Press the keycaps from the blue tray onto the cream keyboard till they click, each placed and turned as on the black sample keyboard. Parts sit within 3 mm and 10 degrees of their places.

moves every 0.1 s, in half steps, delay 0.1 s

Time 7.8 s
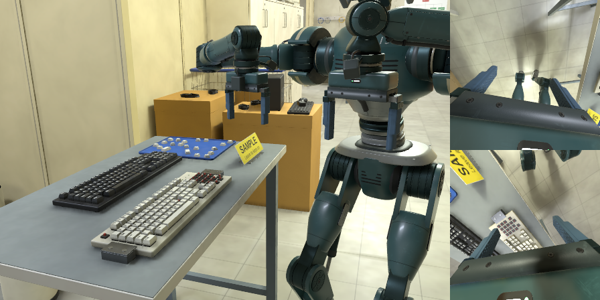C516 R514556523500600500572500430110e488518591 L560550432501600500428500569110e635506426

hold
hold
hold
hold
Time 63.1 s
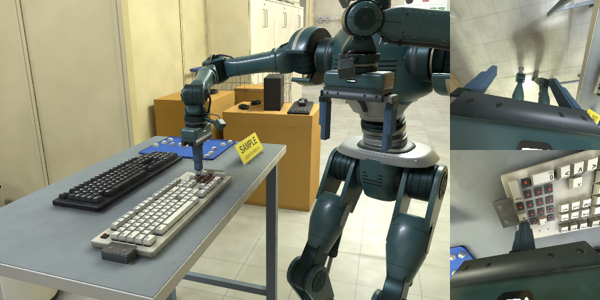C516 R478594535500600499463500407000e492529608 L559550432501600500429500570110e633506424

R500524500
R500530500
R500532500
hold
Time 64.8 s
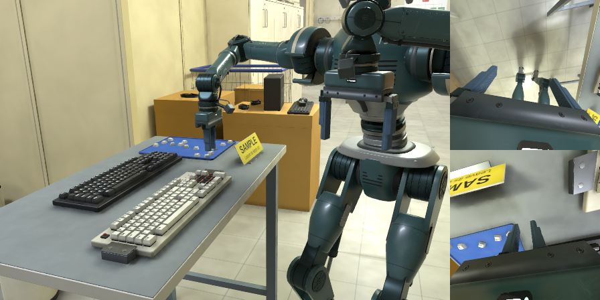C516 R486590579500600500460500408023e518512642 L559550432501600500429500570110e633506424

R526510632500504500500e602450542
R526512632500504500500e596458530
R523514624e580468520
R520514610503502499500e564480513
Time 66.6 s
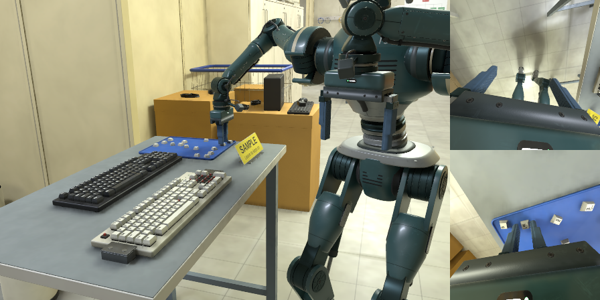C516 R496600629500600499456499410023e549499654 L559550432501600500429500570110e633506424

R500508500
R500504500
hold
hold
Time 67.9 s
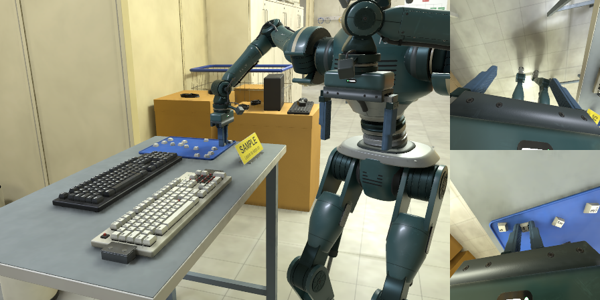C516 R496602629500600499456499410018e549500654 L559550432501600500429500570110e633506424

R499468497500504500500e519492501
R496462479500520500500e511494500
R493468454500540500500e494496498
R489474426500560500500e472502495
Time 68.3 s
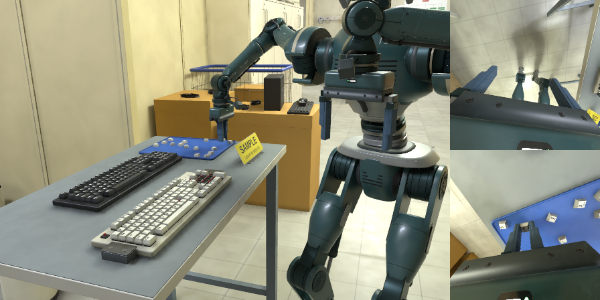C516 R495595624499600500443499418018e550498654 L559550432501600500429500570110e633506424

R487478404500576500500e454510492
R484480392500586500500e441520491
R484484385498590499500e429530484
R483486383498592499500e420536478
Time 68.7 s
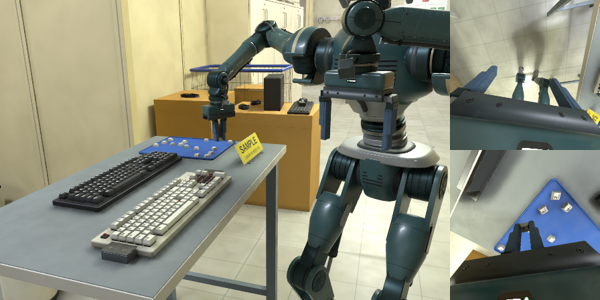C516 R493591606500600500410500455018e542500652 L559550432501600500429500570110e633506424

R485488384500592500500e413540469
R484490381500594500500e408542460
R485494379500596500500e405550448
R484496377500598500500
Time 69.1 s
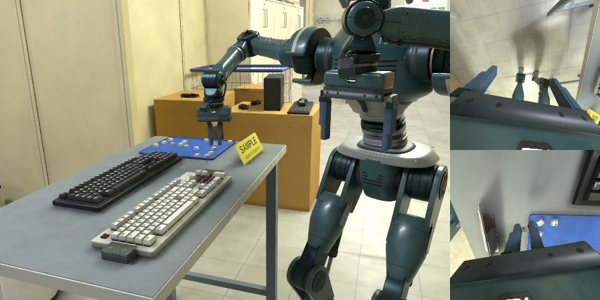C516 R489588578500600500404500529018e519511643 L559550432501600500429500570110e633505424

R484498377500598500500
R484498377500598500500
R483502378500596500500
R484504377499598502500
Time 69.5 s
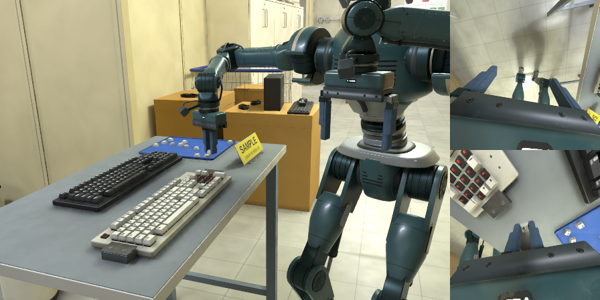C516 R486588552501600500445501584018e501522625 L559550432501600500429500570110e633506424

R484508377499598502500
R484510385499590502500e454530395
R487514395500584500500
R489514416500568500500
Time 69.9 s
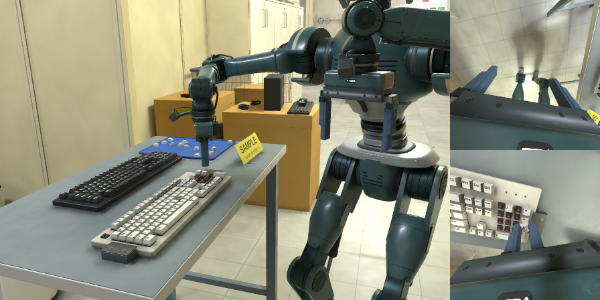C516 R483590530500600500501500600018e492529607 L559550432501600500429500570110e633506424

R493516437500554500500
R494514461499536502500
R498512480499520502500
R499508493500508500500
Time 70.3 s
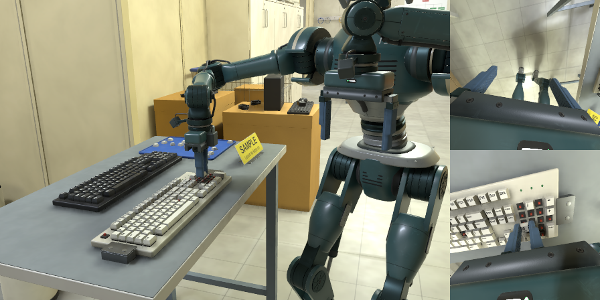C516 R482593518500600500535500594018e489532593 L559550431501600500429500570110e633506424

hold
R500500500
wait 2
R499506502
R499510502
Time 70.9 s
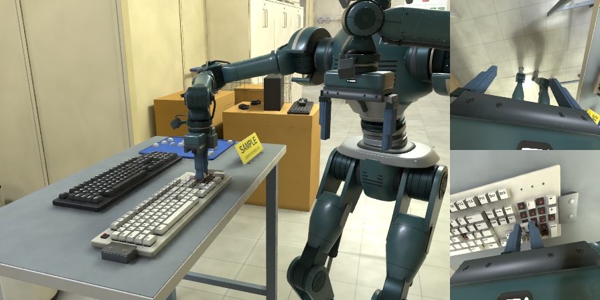C516 R482593518500600500537500593018e489533592 L559550432501600500429500570110e633506424

R499512502
R499510502
hold
hold
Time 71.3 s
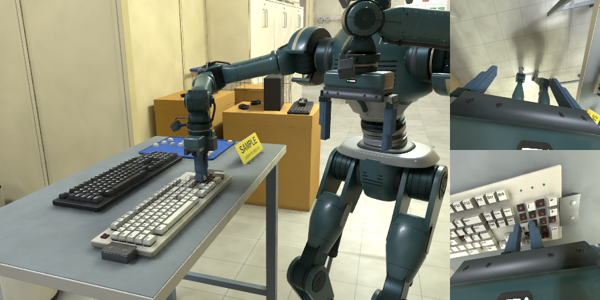C516 R481596518500600500537500593018e489534592 L559550432501600500429500570110e633506424

hold
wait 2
R500500500500500500510
R500500500500500500504
hold
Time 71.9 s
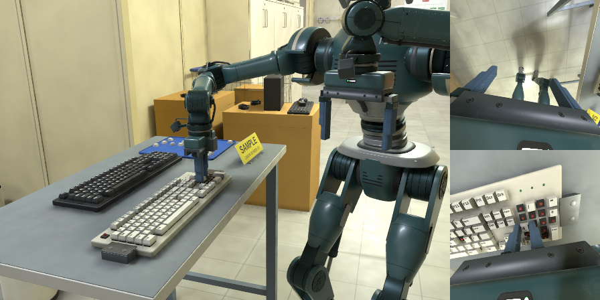C516 R481596518500600500537500593022e489534592 L559550432501600500429500570110e633506424

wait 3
R503490499
R503484499500500500479
R503486499
hold
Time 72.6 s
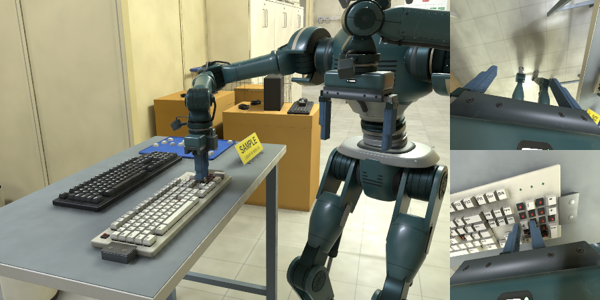C516 R482594518500600500537500593017e489533592 L559550432501600500429500570110e633506424

hold
hold
R500508500
R500518500
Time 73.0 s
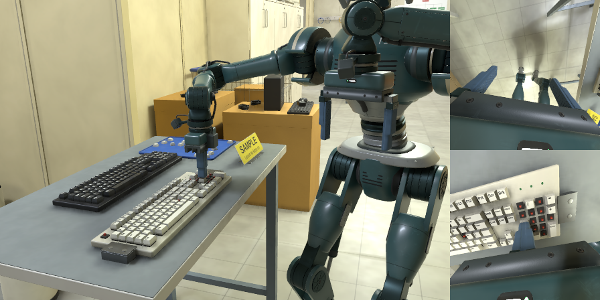C516 R482593518500600500537500593000e489533593 L559550432501600500429500570110e633506424

R500524500
R500530500
R499532502
hold
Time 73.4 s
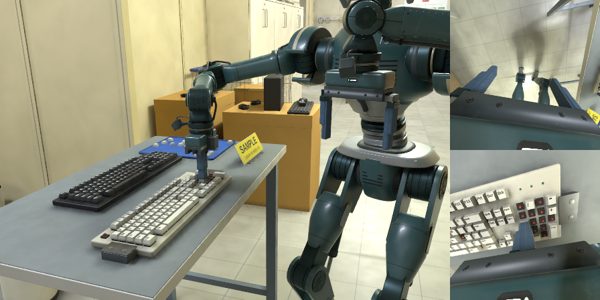C516 R482595518499600499537501593000e489534592 L560550432500600500429500570110e633506424

hold
R500504500
R498482506501500498523
R491472527
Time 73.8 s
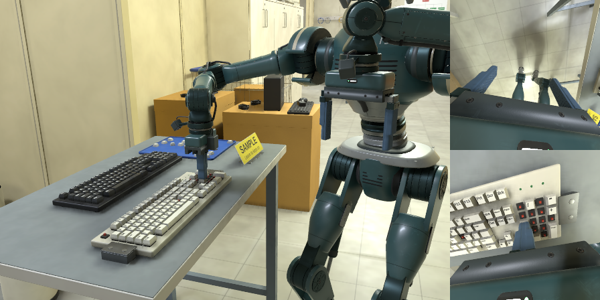C516 R482594518500600500536500593000e489534592 L559551431501600500428500570110e633506424

R484472554
R477484583499502502500
R468492606500502500500
R463494623
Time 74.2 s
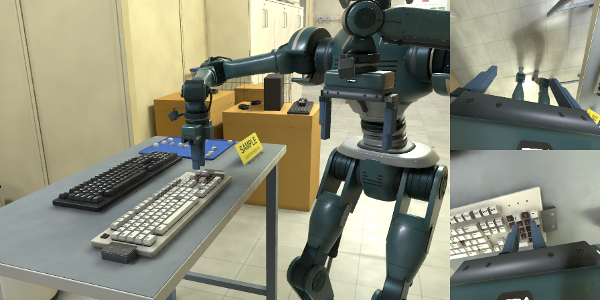C516 R478590531499600500537501593023e491530602 L559550431501600500429500570110e633506424

R462496629
R463498634
R462500636500502500500
R461502633
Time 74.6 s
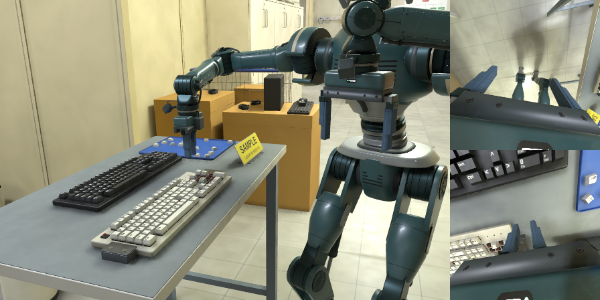C516 R469589562500600499538501593023e503521628 L559550432501600500429500570110e633506424

R461504633
R461504631
R460504635e545476542
R461506633
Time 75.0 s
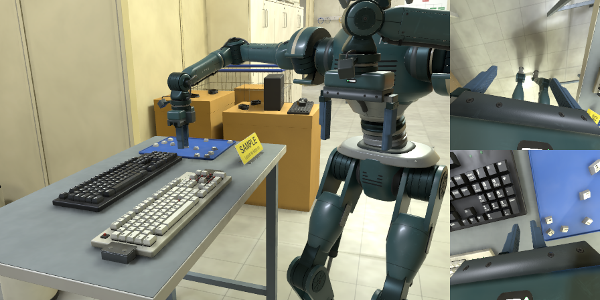C516 R462590586500600499538501592023e511515637 L559550432501600500429500570110e633506424

R461508633500502500500
R463510634
R461508633
R463510634502500501500
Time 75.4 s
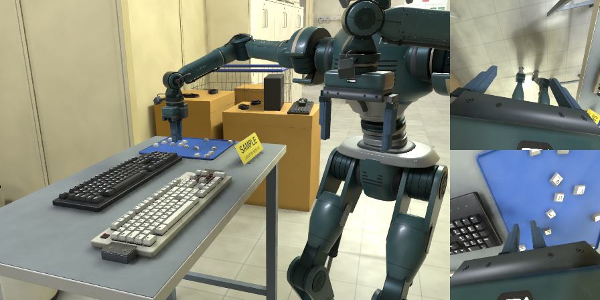C516 R453591614500600499539501592023e518512642 L559550431501600500429500570110e633506424

R462512629
R465514622
R468514610
R474514589
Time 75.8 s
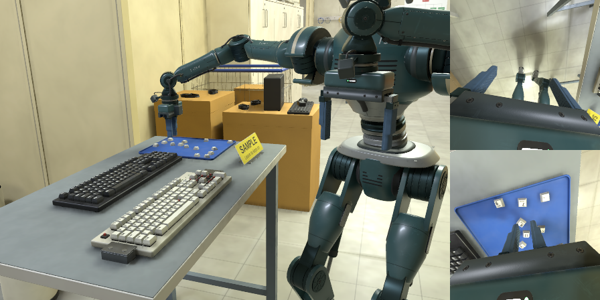C516 R446594641500600499539501592023e517512641 L559550432501600500429500570110e633506424

R480512565502502501500
R488510540
R494508521
R496504509
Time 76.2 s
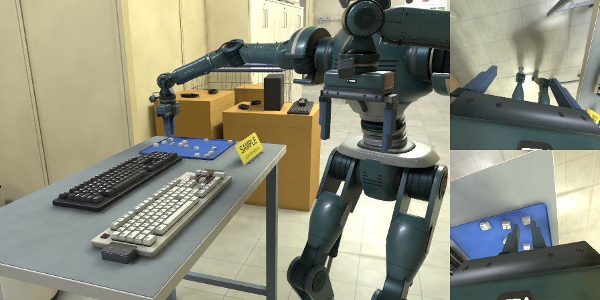C516 R442596653500600499540501592023e511516637 L559550432501600500429500570110e633506424

hold
hold
hold
hold
R503510499500498500500
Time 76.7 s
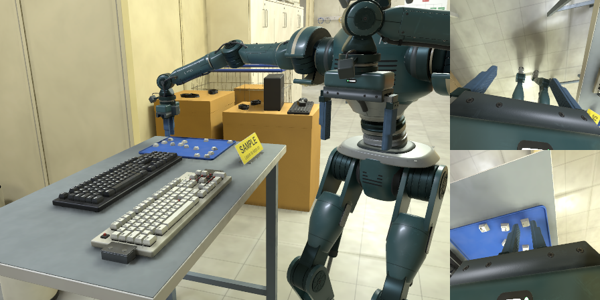C516 R442597654499600499540501592023e510517636 L559550432501600500429500570110e633506424

R503520499500496500500
R503526499
R500522500
R500516500
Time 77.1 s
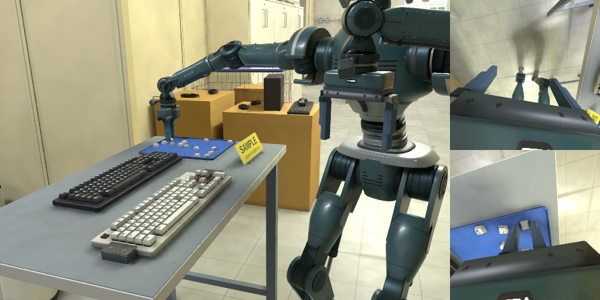C516 R442601654500600499538501592023e510518635 L559550432501600500429500570110e633506424

R500508500
R500504500
R500502500500500500491
hold
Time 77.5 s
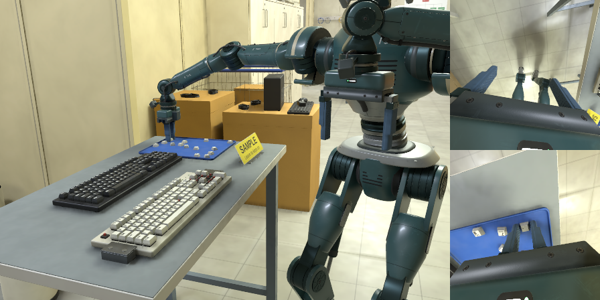C516 R442602654499600499538501592023e509519635 L559550431501600500429500570110e633506424

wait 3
R500502500500500500496
hold
hold
R500486500
R502470496
